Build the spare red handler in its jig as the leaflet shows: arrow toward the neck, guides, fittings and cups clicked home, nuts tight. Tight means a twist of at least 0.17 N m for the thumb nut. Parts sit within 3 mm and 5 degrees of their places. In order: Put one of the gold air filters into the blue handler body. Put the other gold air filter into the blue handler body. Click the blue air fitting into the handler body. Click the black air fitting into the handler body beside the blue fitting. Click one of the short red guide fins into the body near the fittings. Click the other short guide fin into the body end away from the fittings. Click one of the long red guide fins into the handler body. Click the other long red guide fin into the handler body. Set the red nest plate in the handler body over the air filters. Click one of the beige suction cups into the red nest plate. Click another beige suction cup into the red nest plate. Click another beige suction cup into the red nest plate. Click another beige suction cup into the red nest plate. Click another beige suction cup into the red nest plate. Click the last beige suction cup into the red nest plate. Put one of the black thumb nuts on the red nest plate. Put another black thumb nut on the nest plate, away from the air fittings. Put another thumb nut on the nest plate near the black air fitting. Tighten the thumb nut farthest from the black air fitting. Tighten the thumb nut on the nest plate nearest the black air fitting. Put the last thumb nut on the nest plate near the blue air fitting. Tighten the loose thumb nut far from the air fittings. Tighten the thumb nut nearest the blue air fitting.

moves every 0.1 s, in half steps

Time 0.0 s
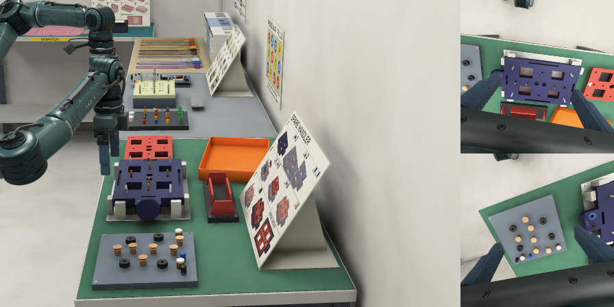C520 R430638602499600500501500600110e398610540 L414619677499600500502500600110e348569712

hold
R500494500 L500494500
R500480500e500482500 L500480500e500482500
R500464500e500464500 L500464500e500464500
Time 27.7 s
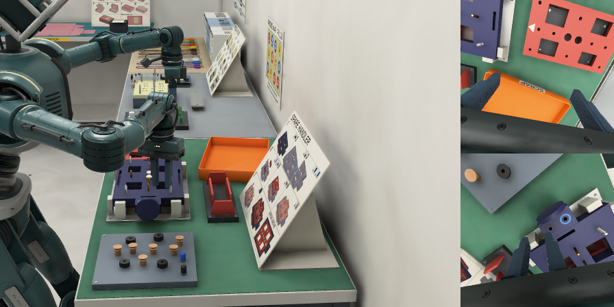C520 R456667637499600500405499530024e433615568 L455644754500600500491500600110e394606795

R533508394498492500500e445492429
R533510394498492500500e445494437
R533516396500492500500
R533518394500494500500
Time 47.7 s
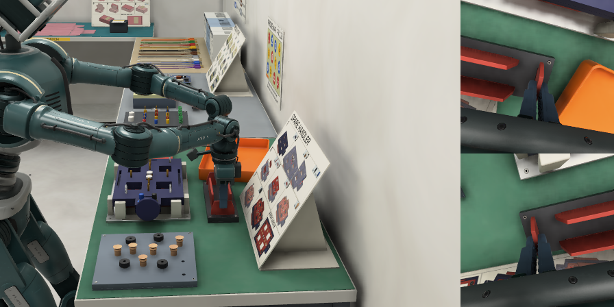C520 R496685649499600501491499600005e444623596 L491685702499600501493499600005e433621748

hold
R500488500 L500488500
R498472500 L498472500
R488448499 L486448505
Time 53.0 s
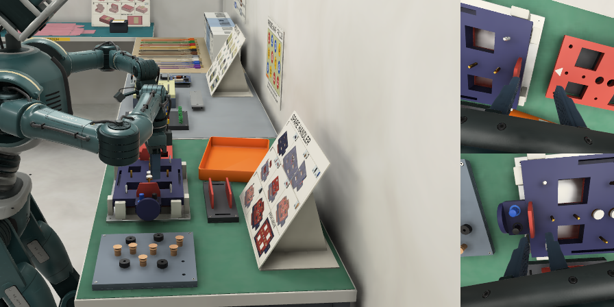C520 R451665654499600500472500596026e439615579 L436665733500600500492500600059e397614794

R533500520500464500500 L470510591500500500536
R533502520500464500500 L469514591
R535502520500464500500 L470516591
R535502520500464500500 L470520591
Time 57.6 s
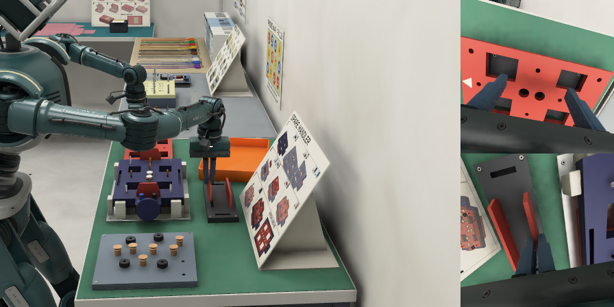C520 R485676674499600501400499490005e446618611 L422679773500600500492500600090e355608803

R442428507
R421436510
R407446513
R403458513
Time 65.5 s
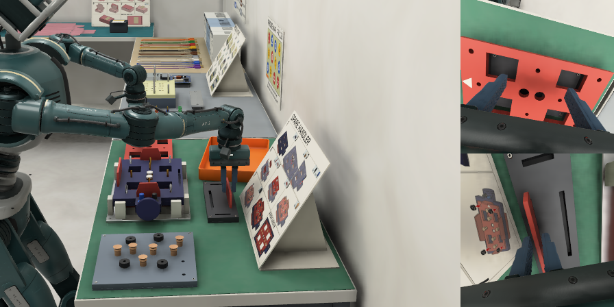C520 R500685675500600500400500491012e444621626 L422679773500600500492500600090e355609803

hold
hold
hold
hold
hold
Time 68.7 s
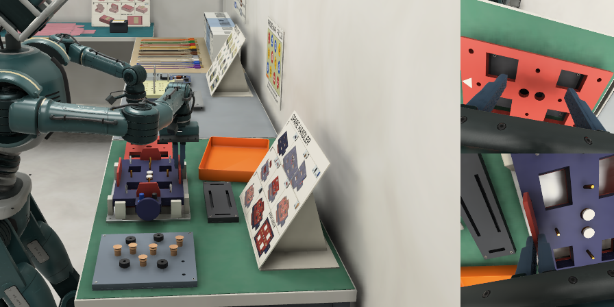C520 R464673687500600500400500491005e446616615 L422679773500600500492500600090e355609803

R500510500
hold
hold
R500500500
R500496500
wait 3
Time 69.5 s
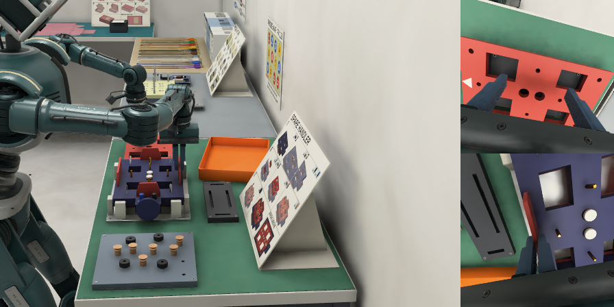C520 R464673687500600500400500491005e446616615 L422679773500600500492500600090e355609803

L500512500
R500498500500500500521 L498524498
R500500500 L498538498
L498544500
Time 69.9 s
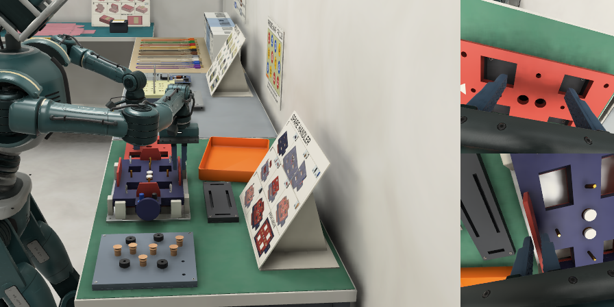C520 R464673687500600500400500491018e446616615 L422686773500600500492500600090e357609803

L500538502
L500526500
L500514500
R500496498 L500504500500500500460
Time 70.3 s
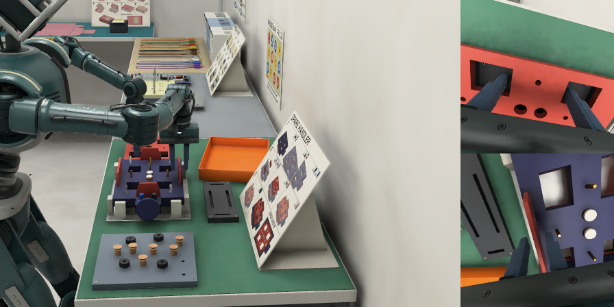C520 R464673687500600500400500491026e446616615 L422691773500600500493500600090e358610803

R500478500 L500500500500500500460
R500458496500502500504 L500500500500500500460
R501458474500510500500 L500500500500500500460
R503470446500518500500 L500500500500500500490
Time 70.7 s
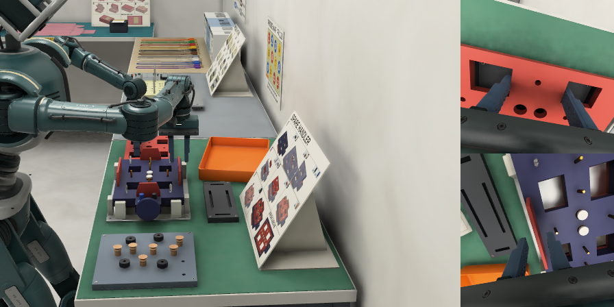C520 R464666684500600500400500496030e446613612 L422691773500600501493499600076e358610803

R506486420500526500500e496488420 L500500500500500500490
R507494400500534502500 L500500500500500500490
R507500396500536502500
R507506394500536500500
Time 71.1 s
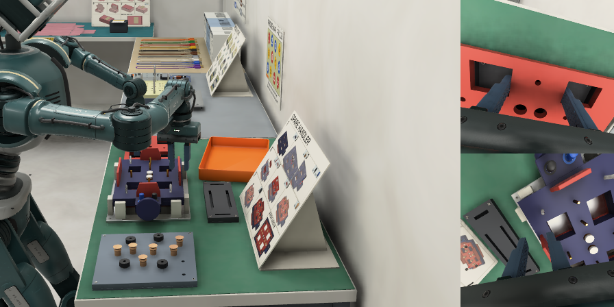C520 R465664662500600500402500520030e444612593 L422691773500600501493499600075e358610803

R507508396500536500500
R507510394500536502500
R507512396500536502500e460498418
R507516396498536502500
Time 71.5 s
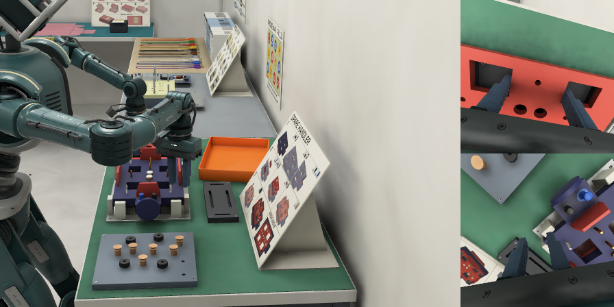C520 R467667639499600501412499547030e437613574 L422691773500600501493499600075e358610803

R507518396498536500500
R507522398500536500500
R507524398500536500500
R507528402500536500500
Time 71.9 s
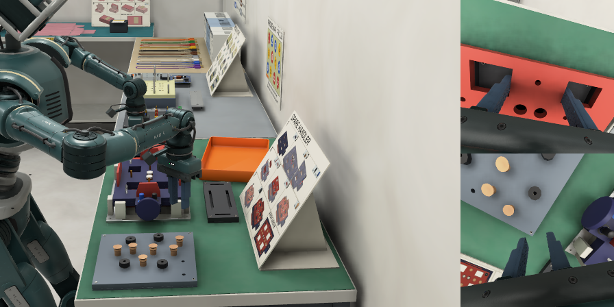C520 R468672617499600501427499569030e425615559 L422691773500600501493499600075e358610803

R506532414500532500500
R505534430500526502500
R502532456498518502500
R501526478498512500500
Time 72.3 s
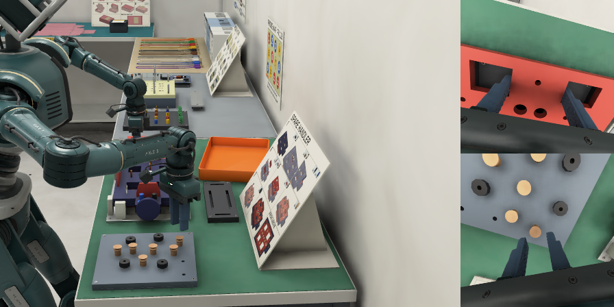C520 R469679604498600500441499581030e417617551 L422691773500600501493499600075e358610803

R500514494
R500504500500502500500
hold
R500500500
R500502500 L500498500
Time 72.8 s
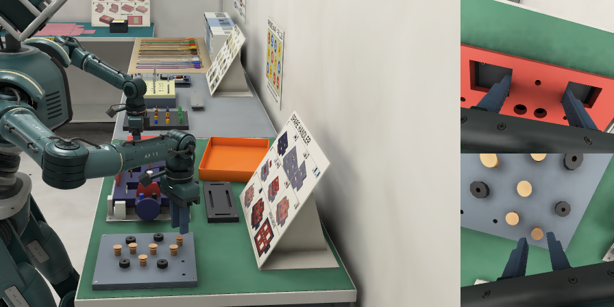C520 R469680604499600500442499582030e417617551 L422691773500600501493499600075e358610803

R500514500 L500486500
R500528500e502502502 L500468498
R500532500 L500440490
R500528500 L501420480
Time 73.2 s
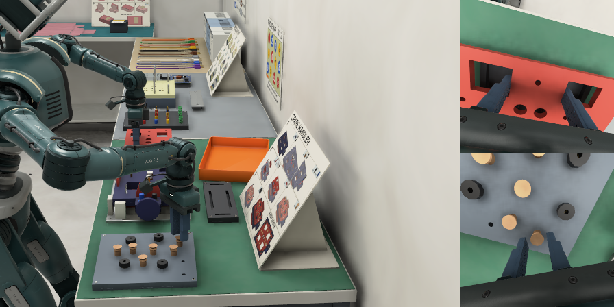C520 R469686604499600500442499582030e417618552 L422681771500600501492499600075e357609803

R500518500 L504414458
R500506500500500500470 L507422438
L510436420
L511448406e576506496
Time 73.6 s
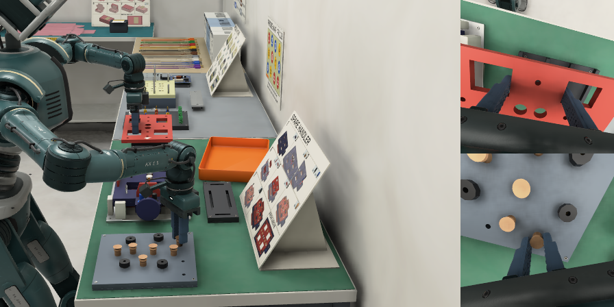C520 R469687604499600500442499582019e417619552 L424666757500600501492499600075e363609803

L511462400e593502491
L513472399
L513482397
L511488394
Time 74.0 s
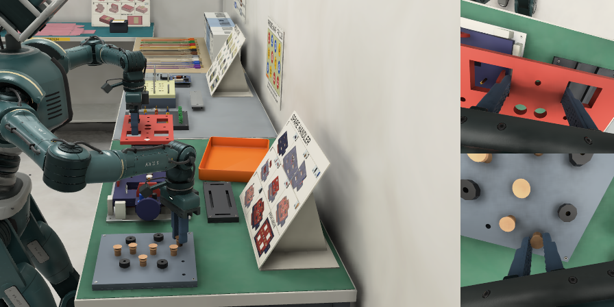C520 R469687604499600500442499582018e417619552 L427660735500600501492499600075e384610799

L511494394
L513498395
L513502395
L513508397
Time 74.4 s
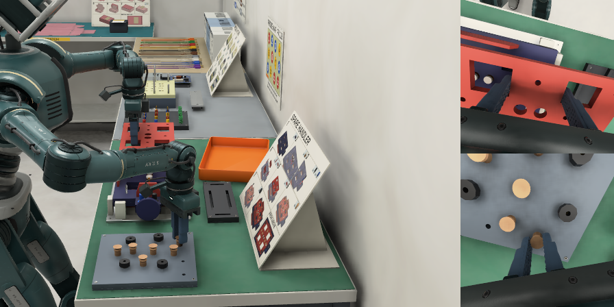C520 R469687604499600500442499582018e417619552 L429660712500600501492499600075e408612786

L513512397e584508416
L511516398e574506412
L510522410498500500500e556508423
L510524426
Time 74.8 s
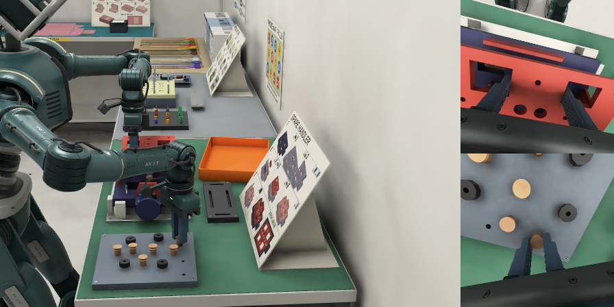C520 R469687604499600500442499582018e417619552 L432664691500600501492499600075e425614767

L506522452
L503520474
L502512490500500500500
hold
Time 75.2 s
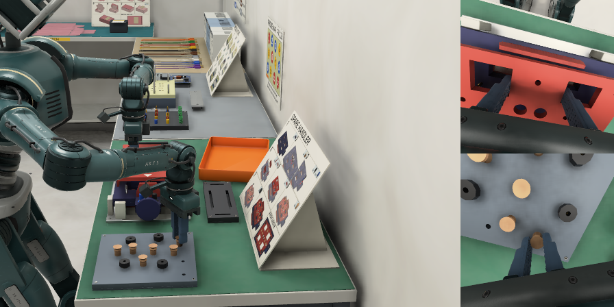C520 R469687604499600500442499582018e417618552 L432668685499600501492499600075e428616760

L500498500
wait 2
L500502500498500498500
L502506502498502496500
L502508502500502496500
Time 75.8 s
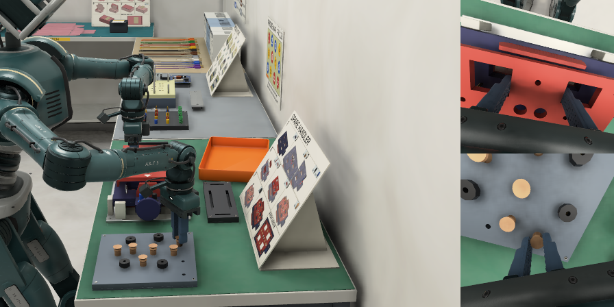C520 R469687604499600500442499582018e417618552 L432669686501600500493500600075e428617761

L502508500500500496500
L500512500
L500518502
L500518500
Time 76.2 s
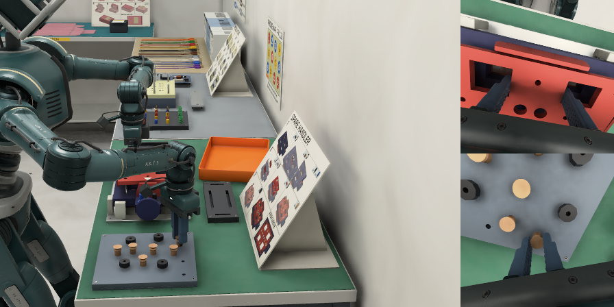C520 R469687604499600500442499582018e417618552 L432672686502600500493500600075e428618761

L502516500
hold
L500502500
hold
hold
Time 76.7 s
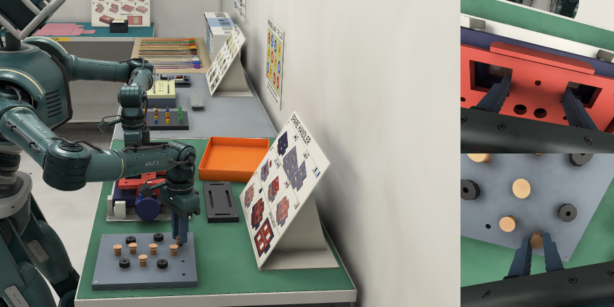C520 R469687604499600500442499582018e417618552 L433674686502600500493500600075e427620761

L500504500
L500510500
L500514500
L500516500
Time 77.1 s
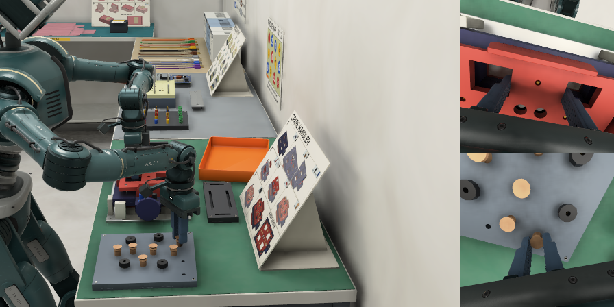C520 R469687604499600500442499582018e417618552 L433676686502600500493500600075e427621761

L500516500
L500512500
L500506500
hold
